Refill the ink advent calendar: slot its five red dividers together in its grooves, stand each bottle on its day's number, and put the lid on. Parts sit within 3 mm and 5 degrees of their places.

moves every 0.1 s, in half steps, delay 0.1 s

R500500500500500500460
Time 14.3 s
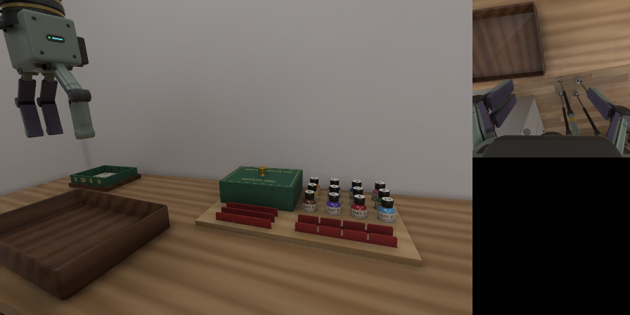C514 R437509333500600500583500445120e386489271

R516506505500500500460
R543514512500500500460
R573524519500504500460
R591530524500510502460e540496552
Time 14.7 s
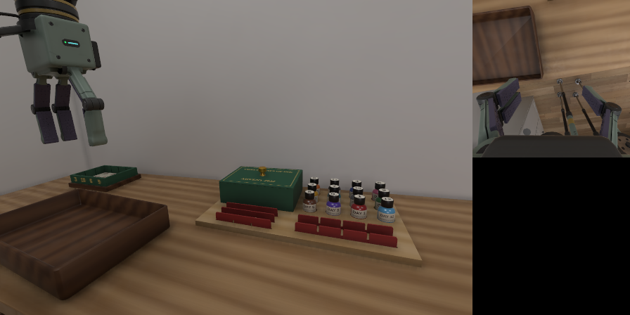C514 R445511335500600500583500444098e390489276

R597532527500520504460e549496558
R595530524500530504460e555500561
R595530524498538504460e559506563
R593530524498540506460e565506561
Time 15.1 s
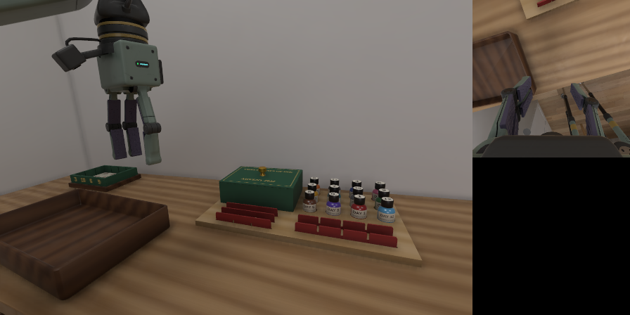C514 R465518340497600499570502429061e401489288

R593530524500540506460e569508559
R595530524500540506462e571510555
R595530526500540506500e578510554
R595532526500540504500e580512550
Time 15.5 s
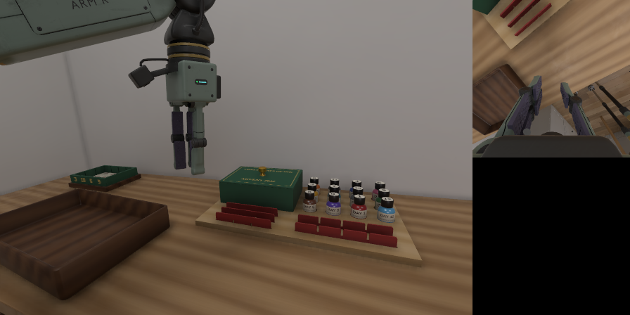C514 R484524346491600499547503412025e417491300

R595532526500540504500e584514546
R593530526500540506500e584514538
R597530525500542506500e592514536
R595530524500540506500e591514528
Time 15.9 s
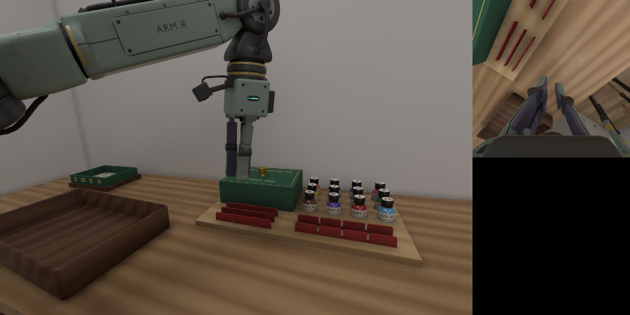C514 R504530351487599501520503402014e435494309

R595530526500540504500e595516524
R593532526500540504500e595516518
R595532526500540504500e599518515
R597532527500540506500e604518507
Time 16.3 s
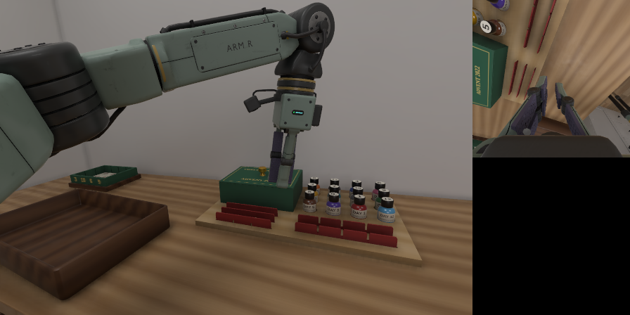C514 R523537356484599503491502400014e455497313

R595534526500540506500e604518499
R593536526500540506500
R589540526500534504500
R585544524502524502500
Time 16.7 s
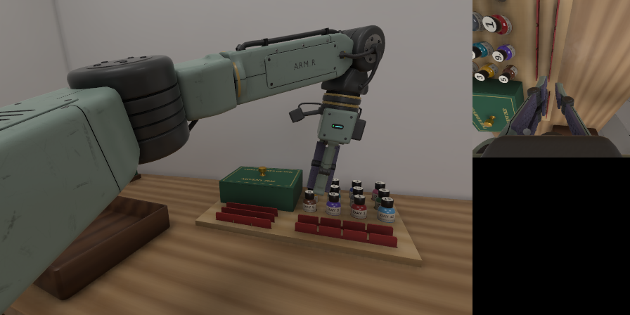C514 R542544361481598507465499406014e478502311

R567546521502514500500
R545540514
R520530509
R508520504
